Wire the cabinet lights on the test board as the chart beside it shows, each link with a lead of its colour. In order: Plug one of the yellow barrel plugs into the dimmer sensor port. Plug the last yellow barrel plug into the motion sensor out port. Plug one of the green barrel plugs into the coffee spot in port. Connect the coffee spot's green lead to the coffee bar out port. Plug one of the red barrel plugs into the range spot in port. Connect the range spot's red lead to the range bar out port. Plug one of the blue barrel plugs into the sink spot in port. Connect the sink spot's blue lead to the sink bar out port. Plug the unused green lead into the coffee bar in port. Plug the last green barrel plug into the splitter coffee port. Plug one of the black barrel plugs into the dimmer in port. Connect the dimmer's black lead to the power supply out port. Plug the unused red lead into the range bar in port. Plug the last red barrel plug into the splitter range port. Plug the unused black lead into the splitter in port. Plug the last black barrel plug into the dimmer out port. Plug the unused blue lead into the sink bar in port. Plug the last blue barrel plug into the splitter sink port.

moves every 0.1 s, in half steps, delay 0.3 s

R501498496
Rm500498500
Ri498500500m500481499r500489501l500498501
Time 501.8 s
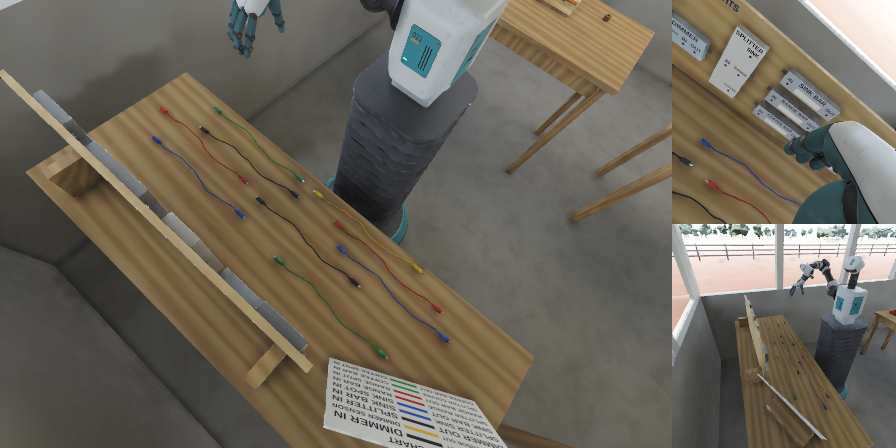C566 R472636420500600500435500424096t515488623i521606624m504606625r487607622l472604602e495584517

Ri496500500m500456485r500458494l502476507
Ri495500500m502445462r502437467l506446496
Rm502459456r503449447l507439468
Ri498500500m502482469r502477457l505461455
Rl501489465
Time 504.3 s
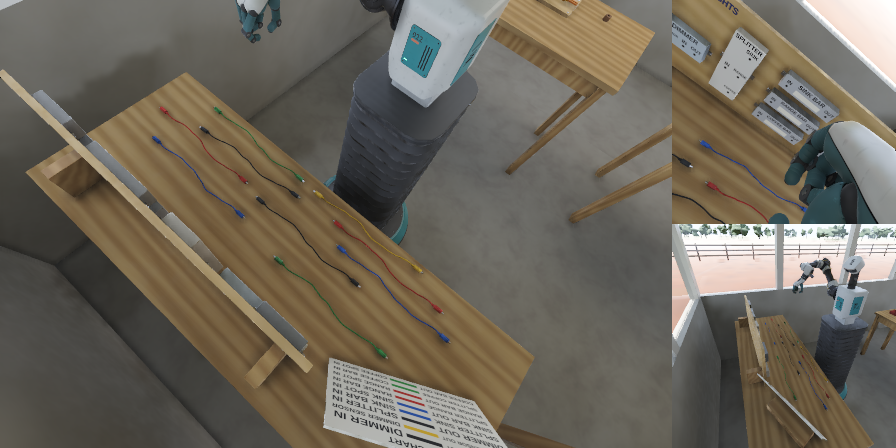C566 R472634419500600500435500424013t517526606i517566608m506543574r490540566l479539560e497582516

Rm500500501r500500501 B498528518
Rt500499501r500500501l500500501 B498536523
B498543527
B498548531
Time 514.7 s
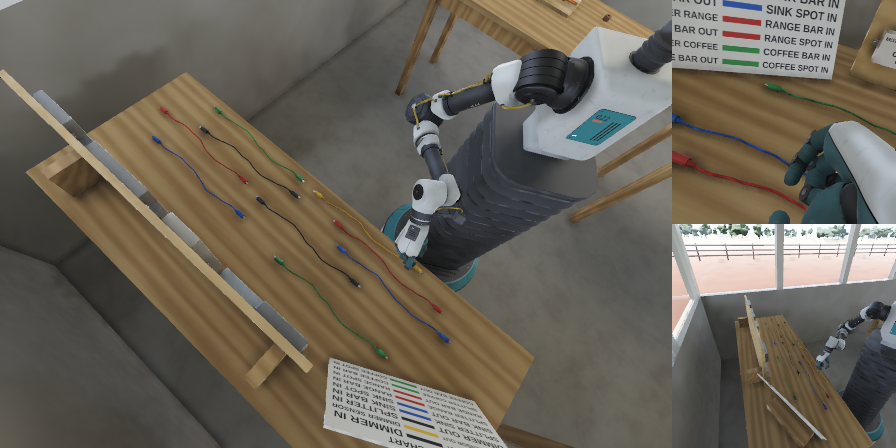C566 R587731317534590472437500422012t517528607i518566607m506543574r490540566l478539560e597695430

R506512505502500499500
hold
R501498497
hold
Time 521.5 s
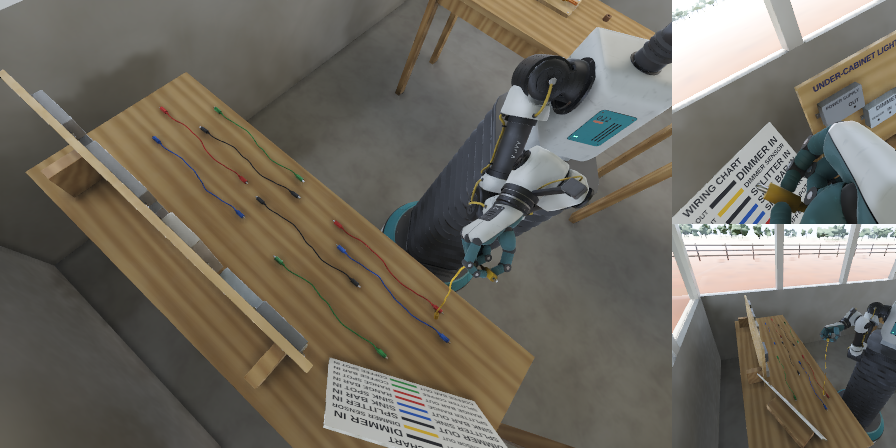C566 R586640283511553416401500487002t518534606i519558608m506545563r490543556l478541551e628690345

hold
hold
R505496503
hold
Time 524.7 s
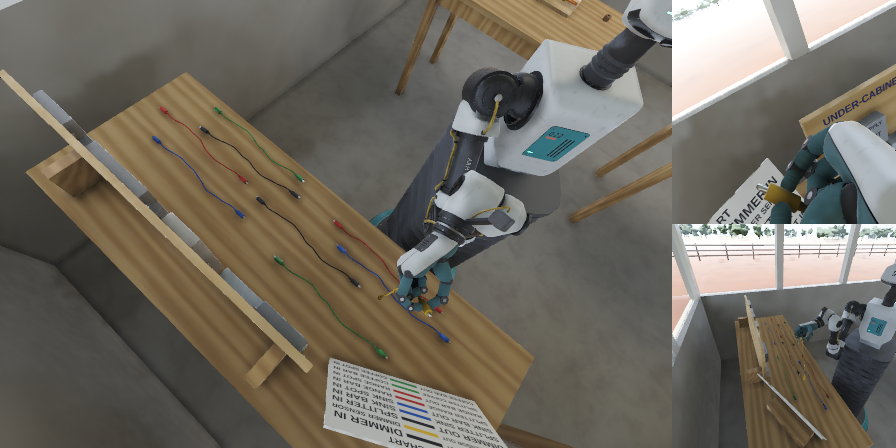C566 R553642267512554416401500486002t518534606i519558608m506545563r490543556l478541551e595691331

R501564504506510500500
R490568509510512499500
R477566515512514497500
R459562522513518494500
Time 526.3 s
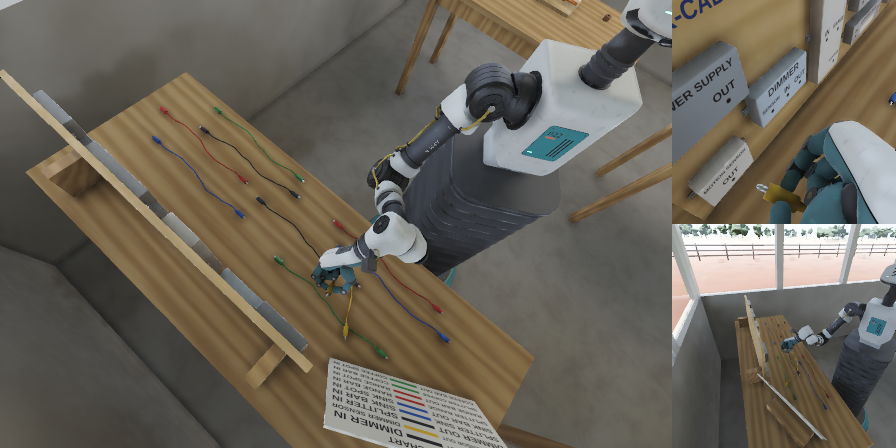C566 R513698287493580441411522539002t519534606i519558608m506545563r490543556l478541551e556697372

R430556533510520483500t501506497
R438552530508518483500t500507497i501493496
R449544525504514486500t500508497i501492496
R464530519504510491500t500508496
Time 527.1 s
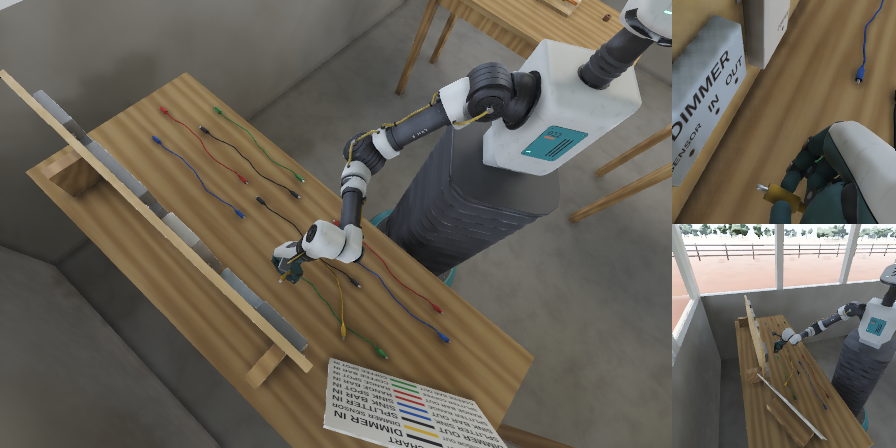C566 R488719299499587450428534561001t519534606i518557608m506545563r490543556l478542551e541686379

Ri501496498m501500500r501500500l501499501
Rm500499501r500500501
hold
hold
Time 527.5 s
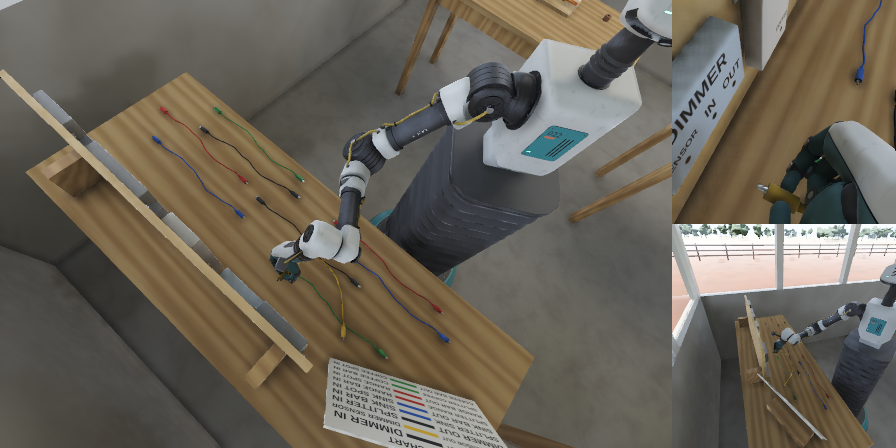C566 R488719299498587450429534561002t519534606i518558608m506545562r490543556l478542551e541686380

R501498498
hold
R502496499
hold
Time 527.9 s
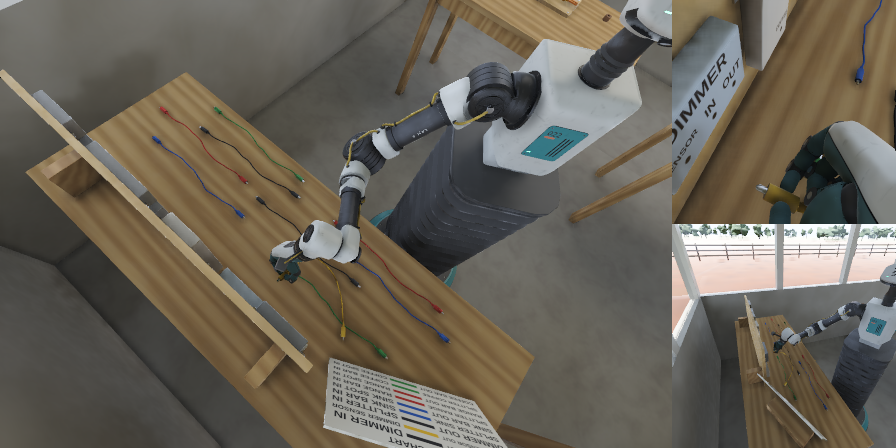C566 R487720299498587450428534561002t519534607i519558608m506544563r490543557l478541552e541686379

hold
R501496498
R496496495
R490496488501498498500
R486496481501496498500
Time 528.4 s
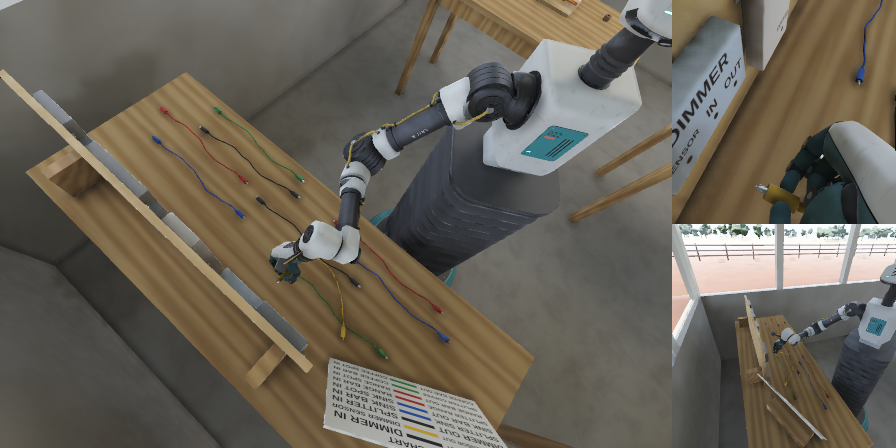C566 R487720299498587450428534561002t519534607i519558608m506544563r490543557l478541552e541686379

R486498479502496499500
R486498481502496499500
R490496486
R494494493500498500500
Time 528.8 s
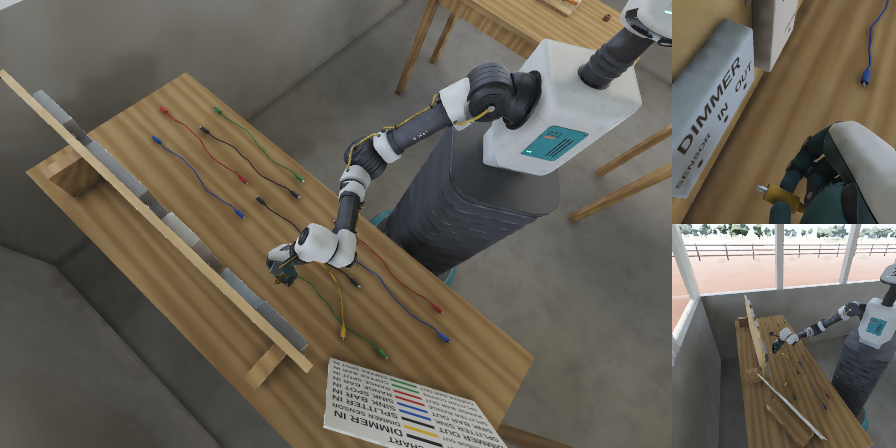C566 R485720296501587451428534560002t519534607i519558608m506544563r490543557l478541552e542686373

hold
R502496501
hold
hold
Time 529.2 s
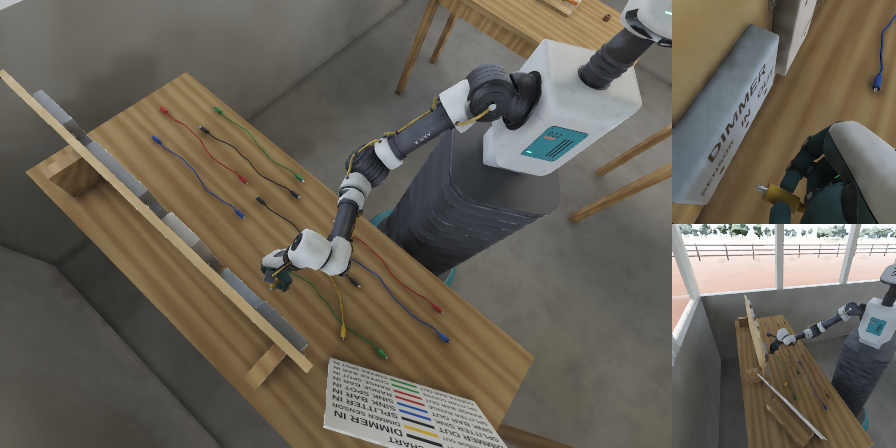C566 R483720293502587452427534559002t519534607i519558608m506544563r490543557l478541552e543685369

R499496496t501505498i501495498
R493496492t501506497r500500499
R489496484
R486496479m500501499l500501499
R483496478
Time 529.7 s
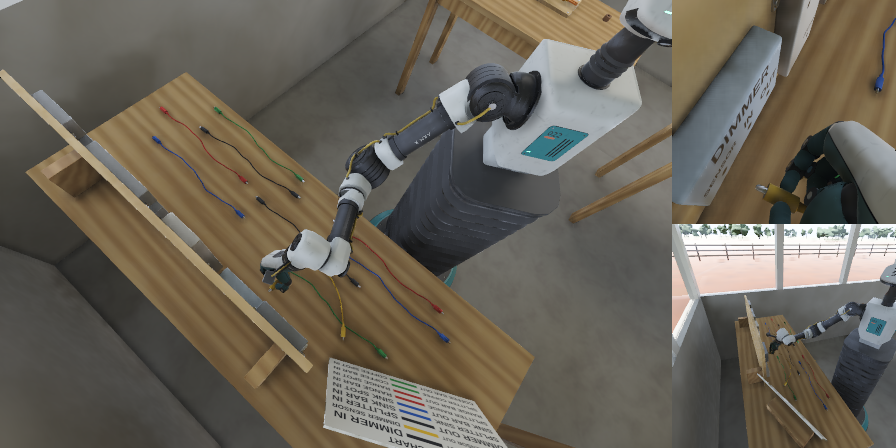C566 R482720292502587452427534559002t519534606i519558608m506544563r490543557l478541552e543685368

R484496482
R492496486501502502500
R495496489
R496494493500502500500
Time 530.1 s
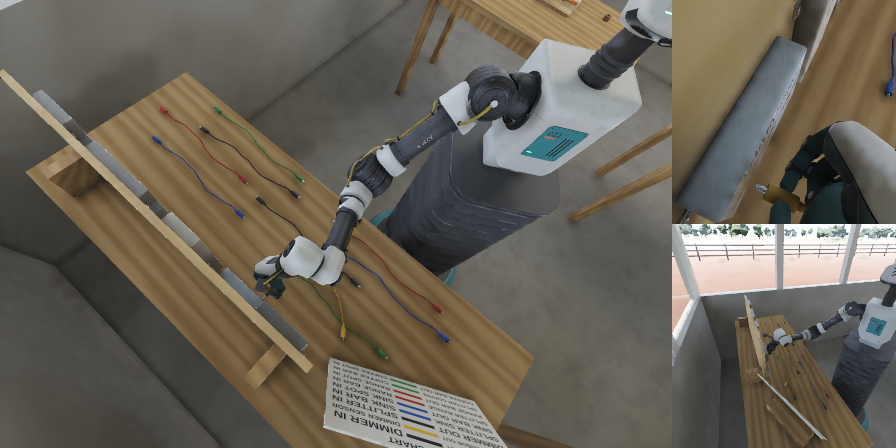C566 R478720287502588452427534559002t519534606i519558608m506545562r490543556l478542551e544684360

Ri501493496
Rt502507497i501492496
Rt502508496i501491495
Rt502509496i502490495
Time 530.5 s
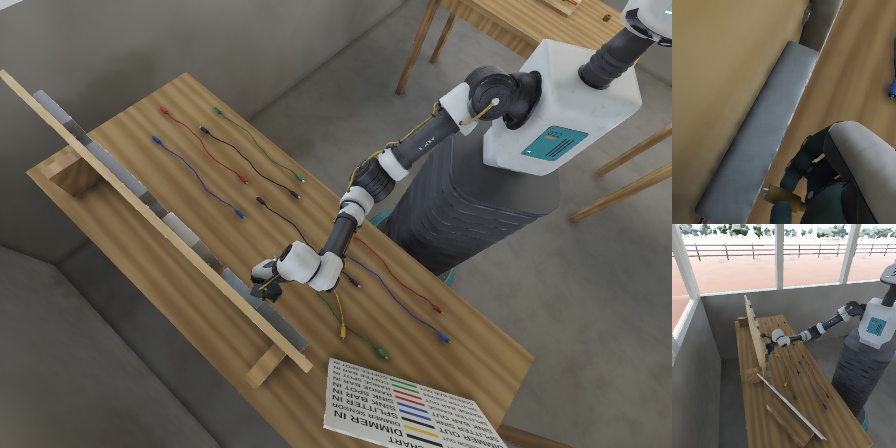C566 R477720286502588452428534560002t518534606i519558608m506545562r490543556l478542551e545683357

Rt502510495i502490494
Rt502511495i502489494
R499496496500502500500t503518490i503483489m500499501r500500501l501499501
R498496492500504500500t504523486i505479485
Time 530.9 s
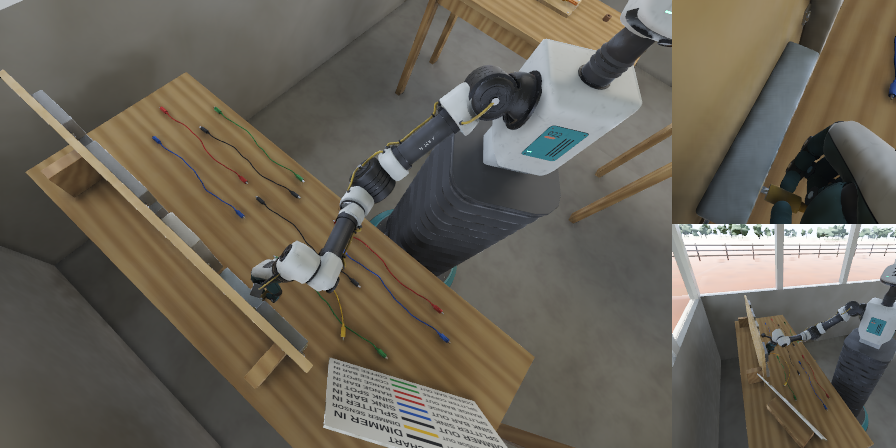C566 R477720286502588452428534560002t518534606i519557608m506545562r490543556l478542551e545683357

R495494489502508499500t504523485i505478484
R492494486503510497500t504524485r500500499
R491494484503510497500m500501499l500501499
R491496484502510499500
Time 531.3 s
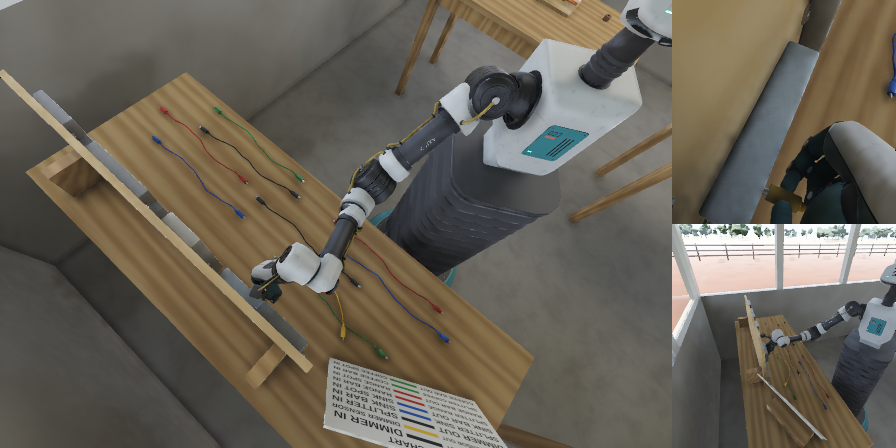C566 R476720285500588453430534562001t518535606i518557608m506544563r490543557l479541552e546682354

R493496483500508500500
R494498485t505523485
hold
hold
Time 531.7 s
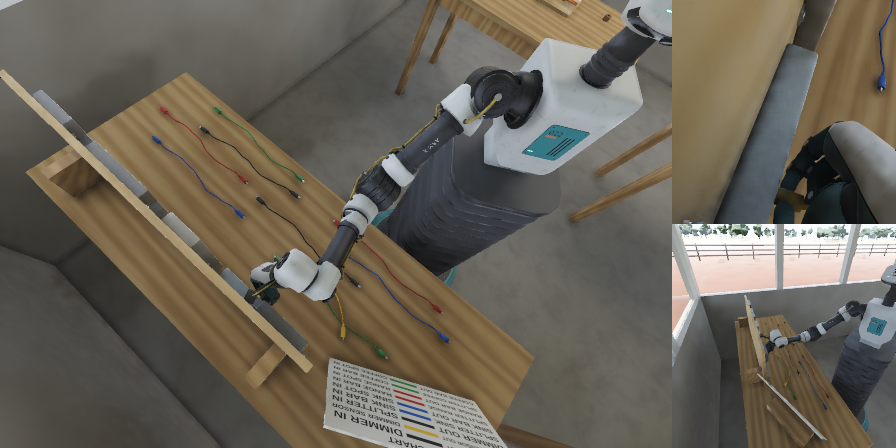C566 R476719285499589455435534568001t516535606i518557608m506545562r490543556l478542551e547680348

R495498491499492502500
R499498496497486503500
R501498502495486504500
R504498505495486504500
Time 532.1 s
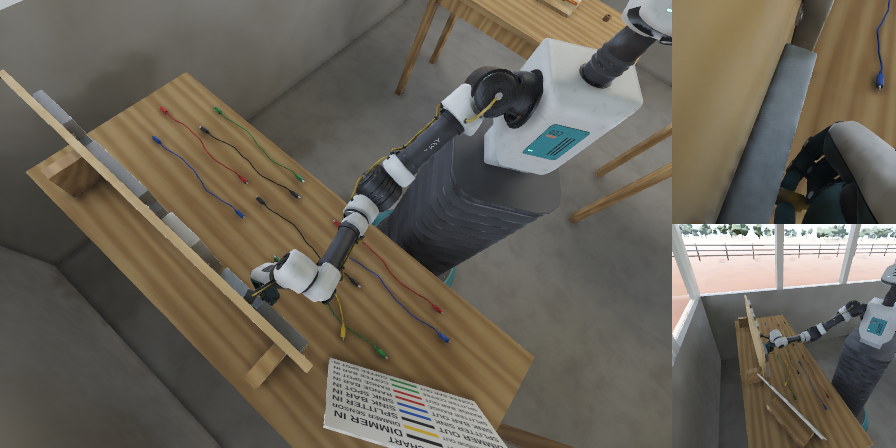C566 R475719284499589454434534567001t516535606i518557608m506545562r490543556l478542551e546680349

R506498507
R506498505500494500500
R506498505500496500500t502522486i505479485
Rt501518489i504482488
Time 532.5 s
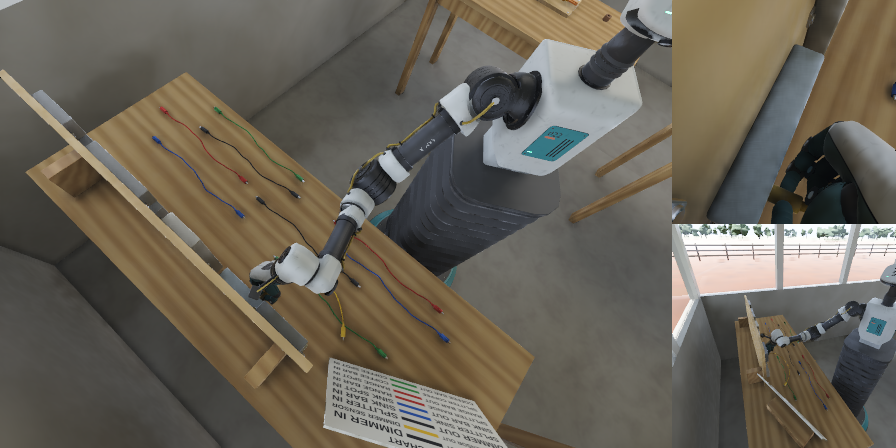C566 R476719285501587451427534560001t518535606i518557608m506545562r490543556l478542551e545683356

Rt501520487i504480486
Rt502522485i505479484
Rt502523484i505478483
R502496501
R502496499t501518489i504482488
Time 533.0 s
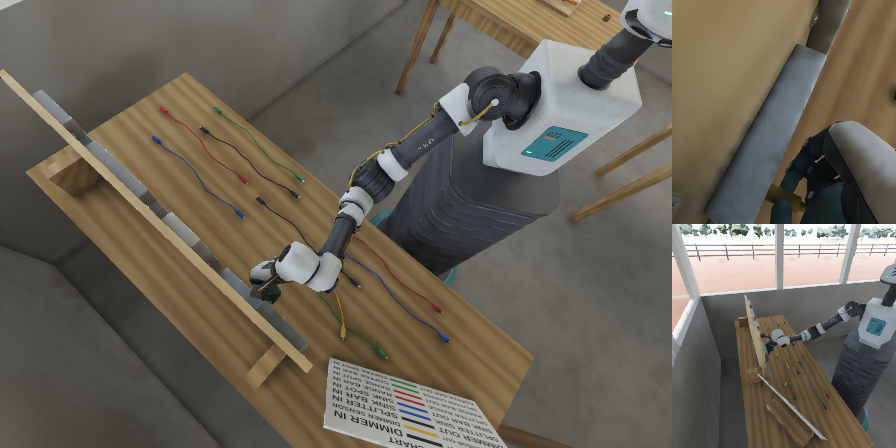C566 R476720285502587451426534558001t518535606i519557608m506545562r490543556l478542551e545683357

Rt500506497i501493497
Rt500499500i500501500
Rt500496501i500503500
R502498499t501495501i500505500
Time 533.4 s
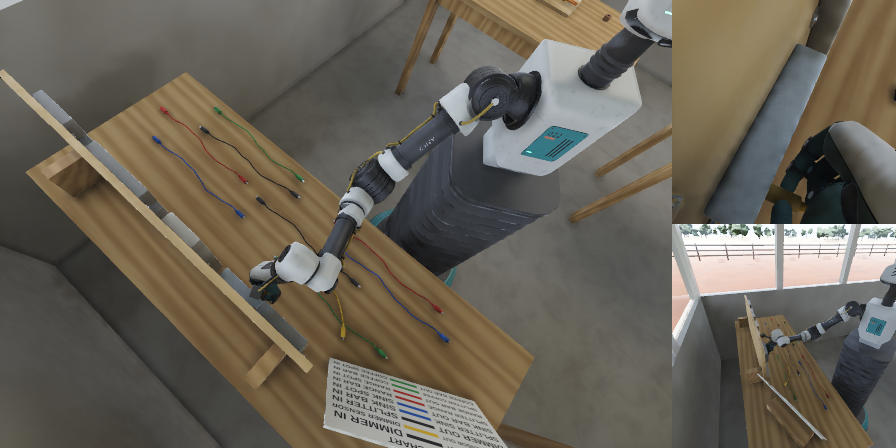C566 R476720285502588452426534558001t518535606i518557608m506545562r490543556l478542551e545683356

Rt500491501i499509499m500499505r500498504l500498503
Rt499494500m500499506r500499504l500499503
Rt499498499i499504499m500500506r500498507l501498506
R503494503m500500506l500499503
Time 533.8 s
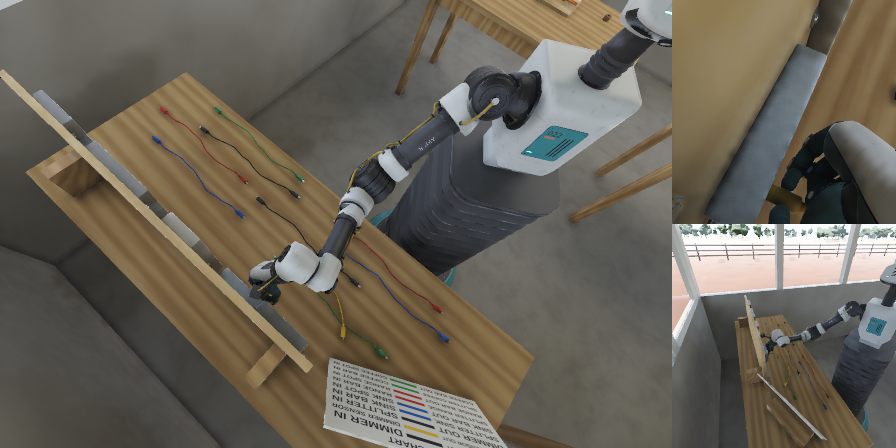C566 R476720285502587452426534558010t518529607i518563608m506545563r490542557l478542551e545683356

R502490506i500499500m500499505r500500504l501498503
R502486508t500501500m500499504r500500502l501499503
R504476513r500500502
R508468521499500502500l500500502
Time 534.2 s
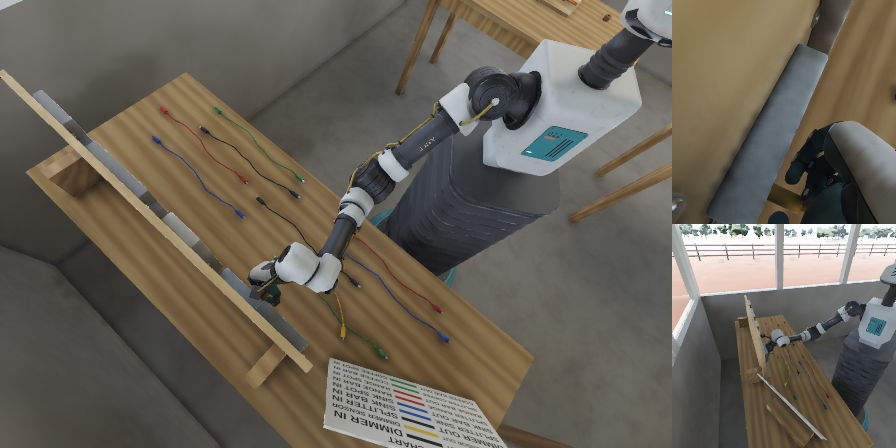C566 R476719285502587452426534558014t517527606i517567607m506544572r490541563l478539556e545682357

R523468529498498507500m500500501r500500501
R542472536497496511500
R562478542494494514500
R578484546491492519500
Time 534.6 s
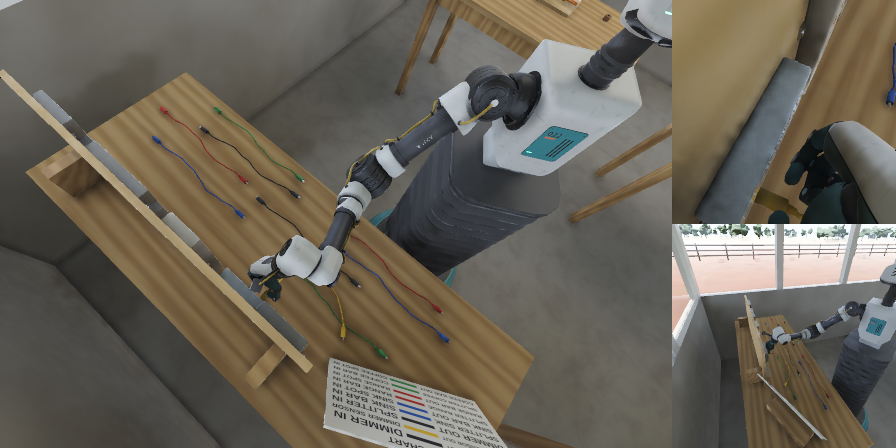C566 R478714289500587451425532558012t518527606i517567607m506543574r490541565l479539559e542683364

R586488546489490520500
R586490544489488520500
R578492540491490519500
R568494532492492515500
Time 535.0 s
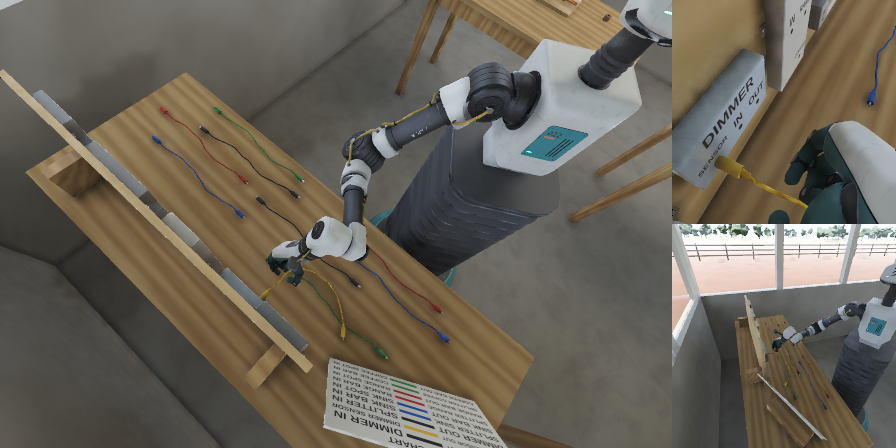C566 R492711298491583446418525552012t518528606i517567607m506543574r490541566l479539559e541685386

R548496522493494510500
R531496512496494507500
hold
R506498498
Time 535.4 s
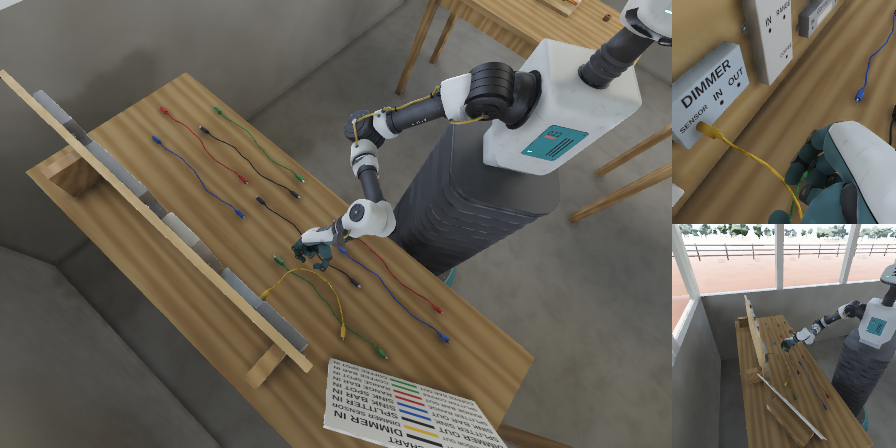C566 R506710306485578440413518545012t518528606i517567607m506543574r490541566l479539559e543685401

hold
hold
hold
hold
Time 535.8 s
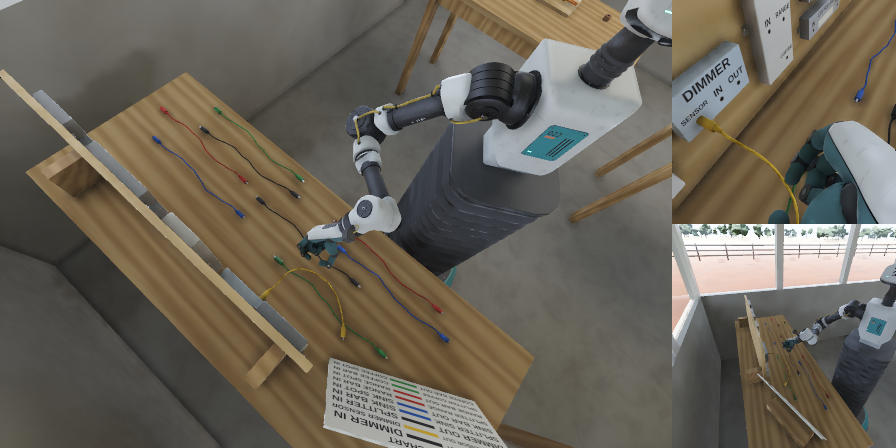C566 R508710306485578439412517544012t518528606i517567607m506543574r490541566l479539559e543686403

R501498498
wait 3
B503503500
B512511499
R505498494 B524521499
B533529499
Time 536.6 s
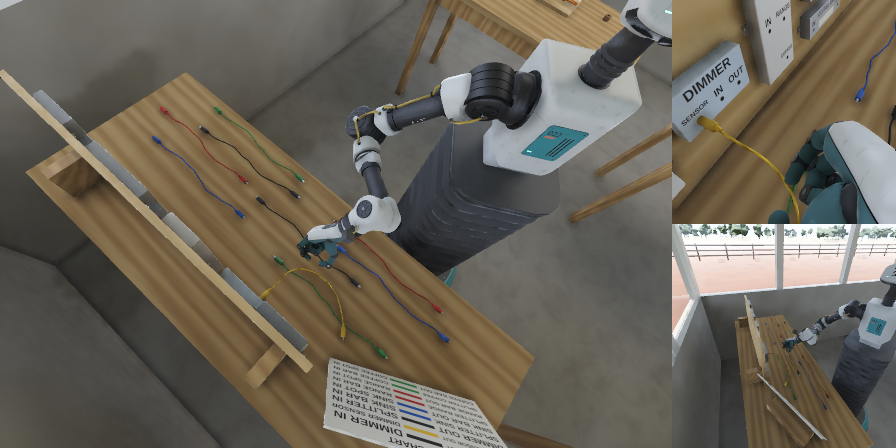C566 R508710306485578439412517544012t518528606i517567607m506543574r490541566l479539559e544686402

B537533499
B534531498
B525524499
B513513499
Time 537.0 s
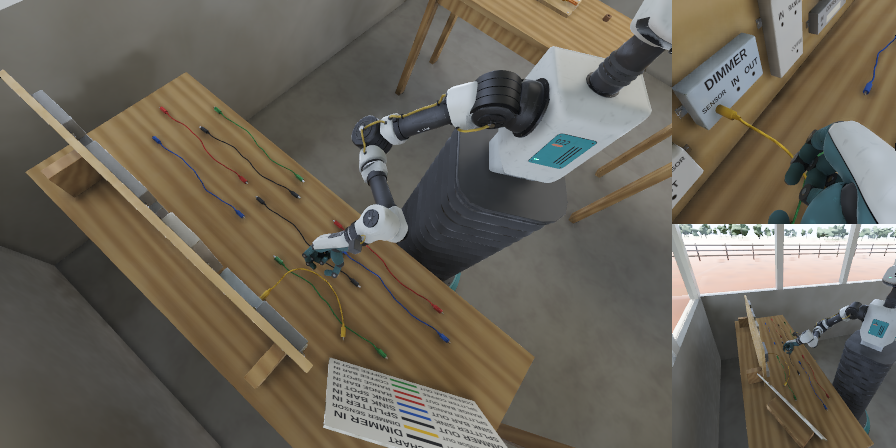C566 R515709294485578439412517544012t518528606i517567607m506543574r490541566l479539559e554688386

hold
hold
hold
hold
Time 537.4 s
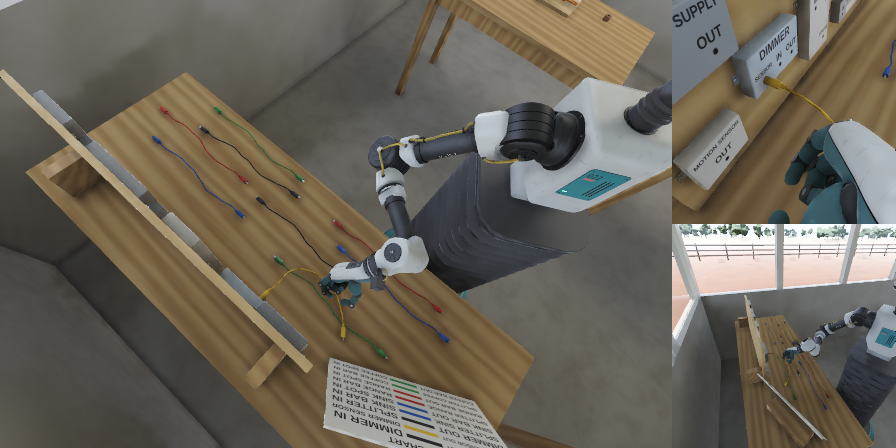C566 R522710282484578440412516545012t518528606i517567607m506543574r490541566l479539559e557684380

hold
hold
hold
hold
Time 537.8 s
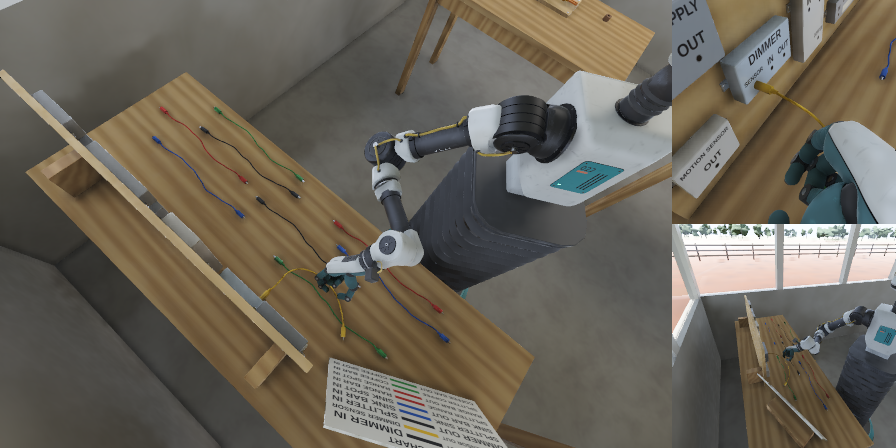C566 R521710285484578439412517544012t518528606i517567607m506543574r490541566l479539559e558686380

hold
R502498499
R507504494502498501500
R512512490504494501500
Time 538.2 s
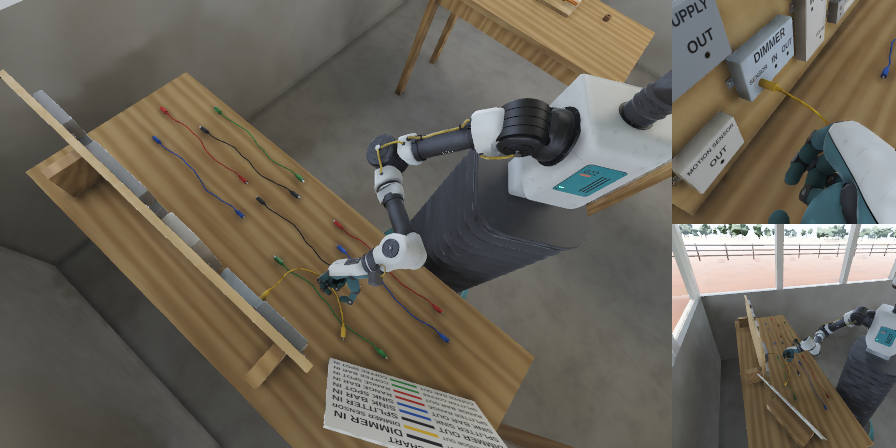C566 R521710284484578439412517545012t518528606i517567607m506543574r490541566l479539559e558686380

R518526484507488502500
R523540479511482503500
R527552473514480504500
R533558469514478506500
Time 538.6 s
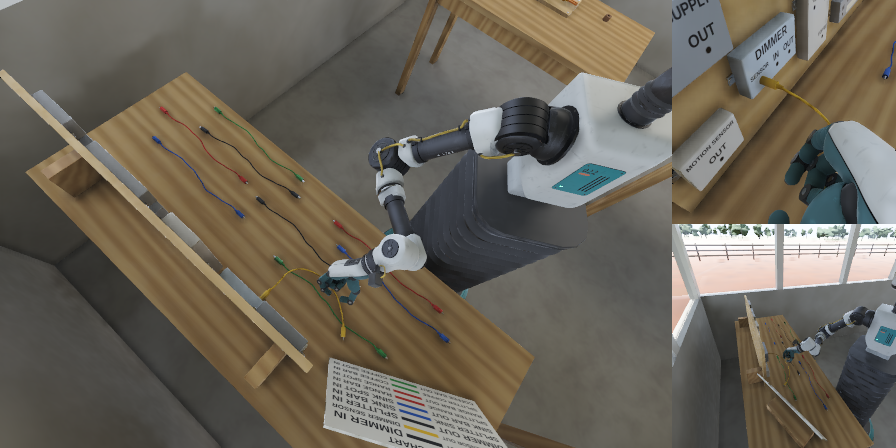C566 R522712283486579440411516542012t518528606i517567607m506543574r490541566l479539559e563691378

R534560467517476508500
R534560467515476508500
R531554472513478509500
R527548477512480507500
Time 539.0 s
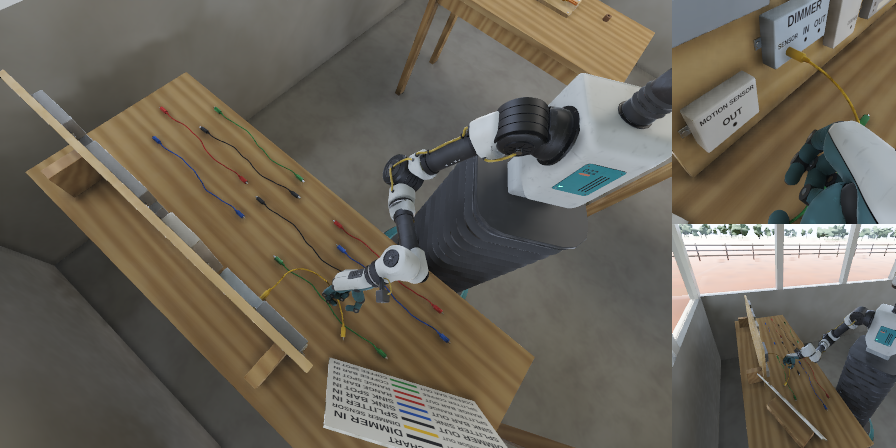C566 R529724277492585447405509528012t518528606i517567607m506543574r490541566l479539559e579702370

R518532484508486506500
R512518490505492503500
R507506496
hold
